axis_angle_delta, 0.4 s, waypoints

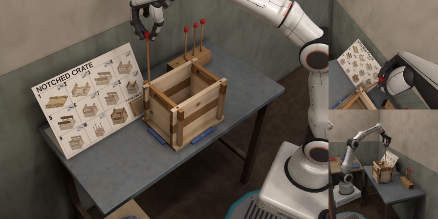R 692 67 1230, 4 -3 -100, 100 1 4, 10, tips 21 50 176, 34 81 178, 9 81 178, -15 61 80, -31 59 73. Base. Camera 133 920 1925, 35 -60 -72, -87 -50 0

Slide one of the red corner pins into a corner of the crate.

position: -0.5 0.5 -0.1; gripper: 0.0; thumb: 0.1 0.8 -0.2; index: -0.1 -0.6 -0.2; middle: 0.0 -0.2 0.0; ring: 0.0 0.0 0.0; little: 0.1 0.0 0.0
base: 0.0 0.0 0.0
